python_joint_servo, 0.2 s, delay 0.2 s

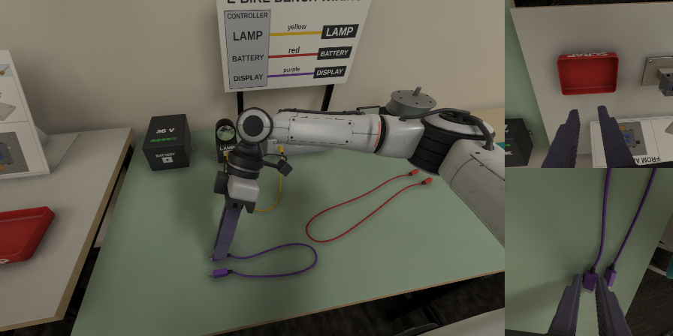R joints 78 31 -86 96 113 -78 -19, 362 -16 25, -40 40 -83, -89 7 46, 20. L joints 124 80 -90 112 95 -98 33, 439 401 258, 42 0 -91, 0 100 0, 26. Torso joints 318. Base. Head -16 44. Camera 148 -23 451, 69 -20 -69, -28 -96 0
right.servo_j([1.367, 0.538, -1.504, 1.680, 1.965, -1.357, -0.334])
right.gripper.move(0.020)
left.servo_j([2.159, 1.394, -1.564, 1.951, 1.657, -1.709, 0.568])
left.gripper.move(0.026)
torso.move(0.318)
base.move(0.000, 0.000, 0.000)
head.move(-0.279, 0.767)

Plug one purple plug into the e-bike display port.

right.servo_j([1.410, 0.590, -1.537, 1.868, 1.795, -1.253, -0.225])
right.gripper.move(0.019)
left.servo_j([2.160, 1.394, -1.564, 1.950, 1.657, -1.710, 0.568])
head.move(-0.281, 0.766)
